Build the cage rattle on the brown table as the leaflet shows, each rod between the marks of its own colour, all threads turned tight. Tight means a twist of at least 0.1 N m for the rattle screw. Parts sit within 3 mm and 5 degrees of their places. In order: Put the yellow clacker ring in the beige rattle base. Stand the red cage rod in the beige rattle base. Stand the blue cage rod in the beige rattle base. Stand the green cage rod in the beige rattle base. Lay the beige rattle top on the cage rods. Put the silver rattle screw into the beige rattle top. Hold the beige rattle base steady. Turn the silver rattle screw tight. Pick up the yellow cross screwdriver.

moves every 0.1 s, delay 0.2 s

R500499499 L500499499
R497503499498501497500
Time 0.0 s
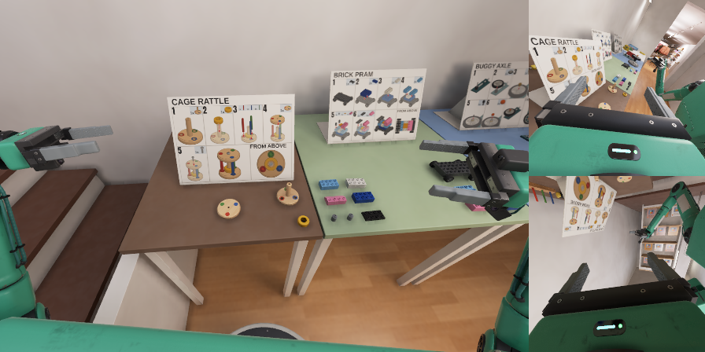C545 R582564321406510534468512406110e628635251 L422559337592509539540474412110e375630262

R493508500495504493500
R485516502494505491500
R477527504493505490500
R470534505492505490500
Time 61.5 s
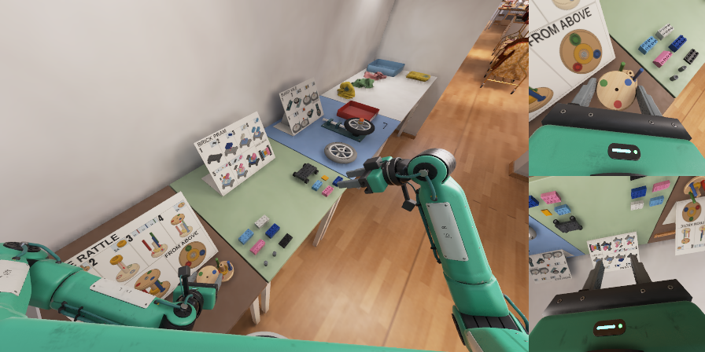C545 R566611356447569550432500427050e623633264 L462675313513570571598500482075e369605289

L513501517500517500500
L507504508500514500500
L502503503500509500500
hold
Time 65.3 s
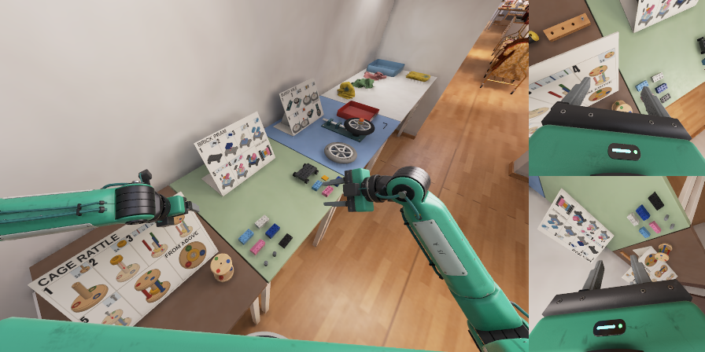C545 R548620346440567544510561421050e628632259 L433630347503589546596485524068e350565279

R479511487511486493540 L471475534493488498466
R479512487511486493540 L470479536493488498500
R478512487511487494520 L469484537493488497500
R477513486511487494500 L469491539493487497500
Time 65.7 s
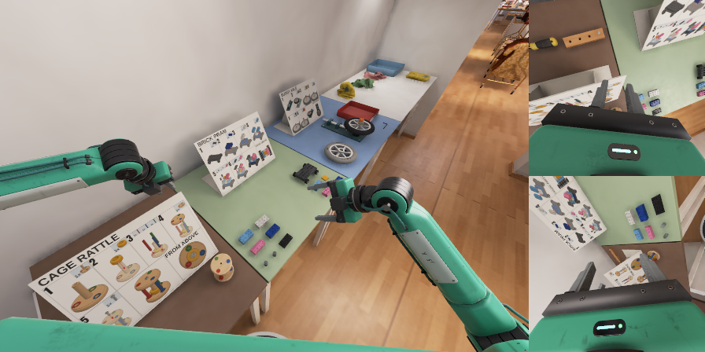C545 R539625341438566542532570437104e627633258 L420620362499594535589485542024e351560280

R477513486512486493500 L469500539492486498500
R477514487512486493500 L471510537492486498500e514499526
R476514487511487494500 L473521534492486498500
R476515486511487494500 L476530530493486498500
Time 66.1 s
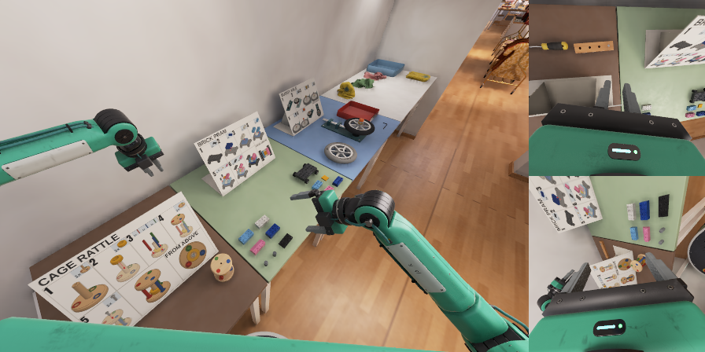C545 R530631336437566541549575455104e625635257 L408621378497597525580488559024e355560288

R476515486512486494500e490507500 L481539525494488498500
R475516486512486494500 L485545520495489498500
R475517486512487494500 L488549515495490499500
R475516487511487494500 L491550512495492499500
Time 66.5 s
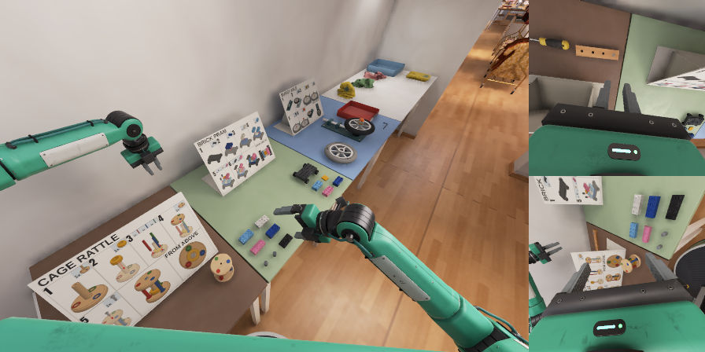C545 R517639330434565539564575483104e622638256 L398639390497599512565492576024e362565298

R475517487511486494500 L493552509496492499500e520520520
R476518488512486494500 L495552506497493499500
R476519488512487494500 L497552504497493499500
R476518488512487495500 L498551502497494499500
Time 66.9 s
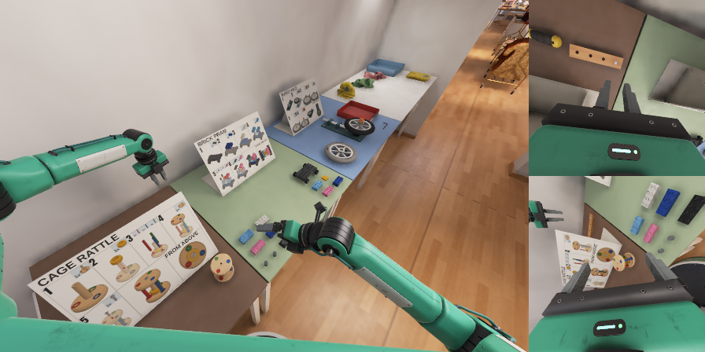C545 R506647325433564537572569510104e618640258 L395662394498600505556497583024e370573306

R477519489512487495500 L499547501497495500500
R477519489513486494500 L500541500498496500500
R477520490513487494500 L501535499499496500500
R478520491512487495500e488503506 L500524499499497500500
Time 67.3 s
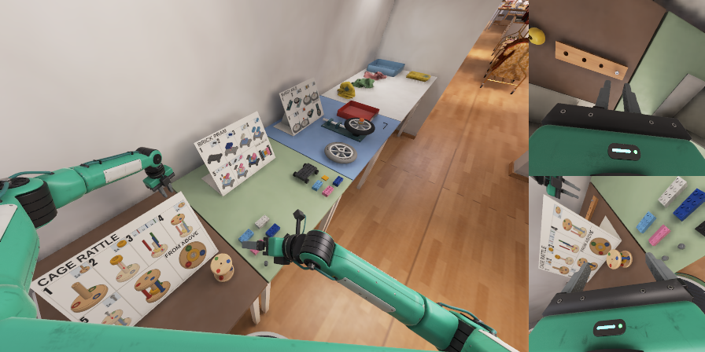C545 R497655321431564535573560534104e614641260 L395680395499600501550500587024e379585311

R478520491512487495500 L501510499
R480520492512487495500
R480521493513487495500
R481522494513487495500
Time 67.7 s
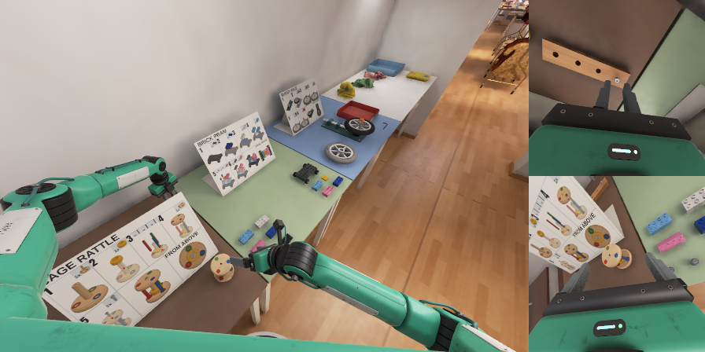C545 R486666318429563533567544560104e609643263 L395687396499600500548500588024e383590312

R482522495513487495500
R483521496512487495500
R484521497512487495500
R484522498513487495500
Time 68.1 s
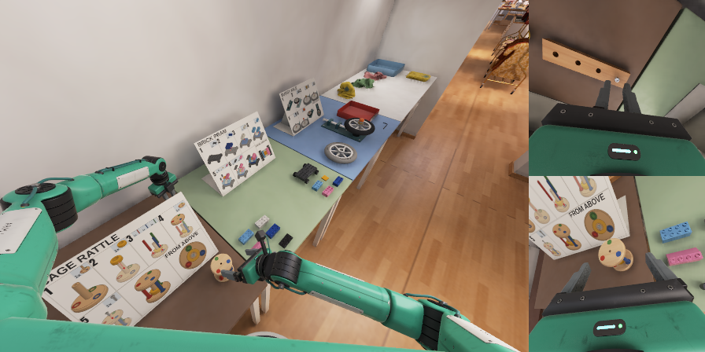C545 R478676316428562531556525579104e604643268 L395687396499600500548500588024e383589312

R486523499513487495500
R488521500512488496500
R491519501511489496500
R495513501508492497500
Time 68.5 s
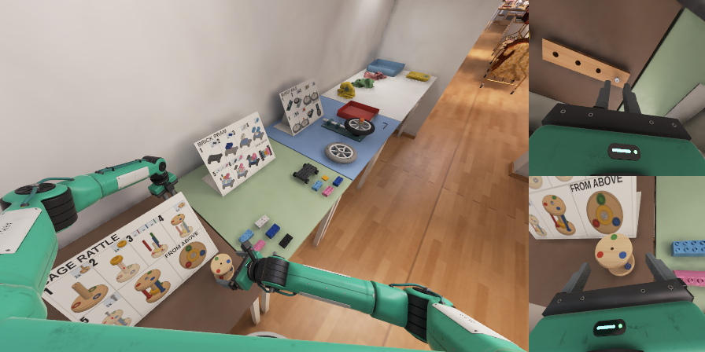C545 R472686316427561529541506591104e600642274 L395687396499600500548500588024e383589312

R498505500
hold
hold
hold
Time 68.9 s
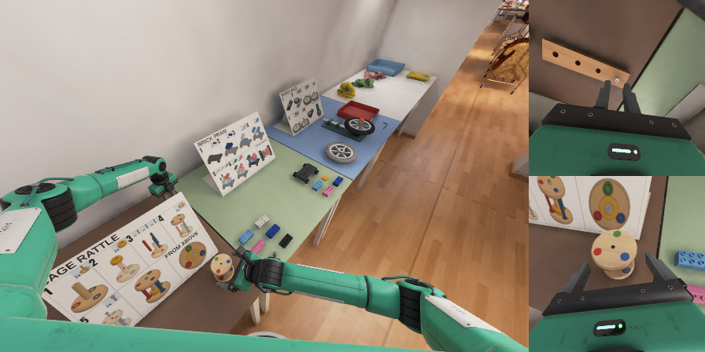C545 R471688317426561528536500593104e598641277 L395687396499600500548500588024e383589312

hold
hold
hold
L502498498
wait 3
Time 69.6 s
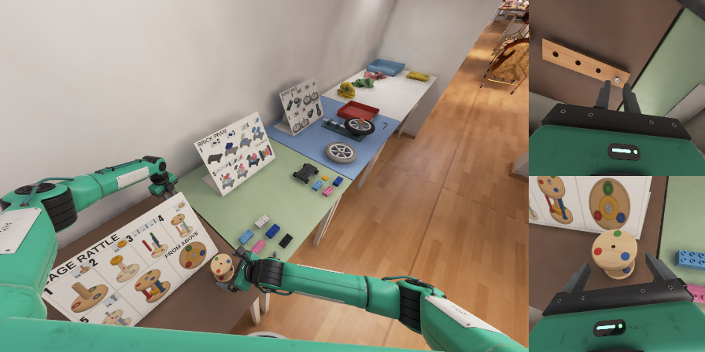C545 R471688317426561528536500593104e598641277 L395687395499600500548500588024e383589312

R495510501 L501508499
R490521503 L501516500500501500500
R490522503 L501518500
R492517503 L501514499
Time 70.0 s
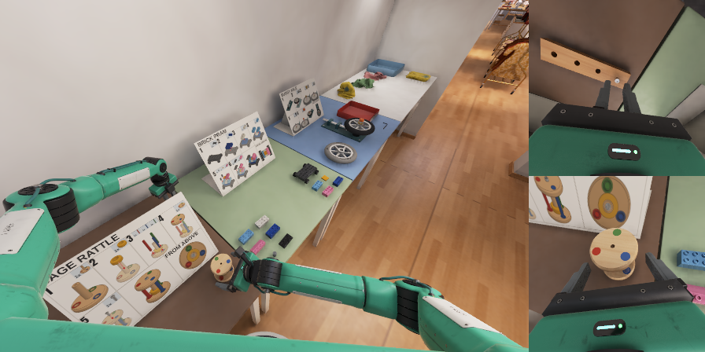C545 R468693318426561528536500593104e595642277 L395690396499600500548501588024e385592313

R496511501 L501508498
R498506500 L502504498e507502504
R500502499 L501501498
hold
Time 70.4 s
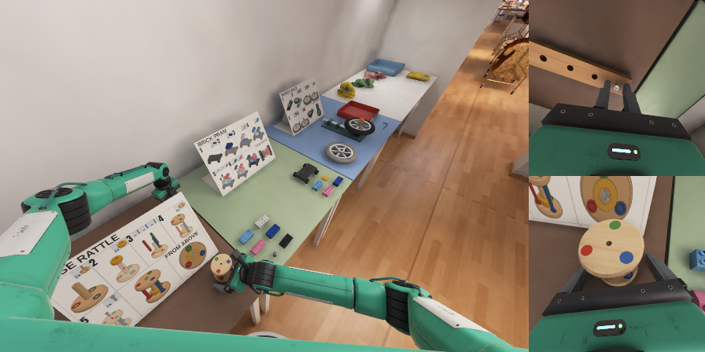C545 R466699319426561528536500593104e591643277 L395695396499600500549500587024e388594314

hold
R501499500500500500460 L501498499501500500477
R501499499500500500460
R501499499500500500460
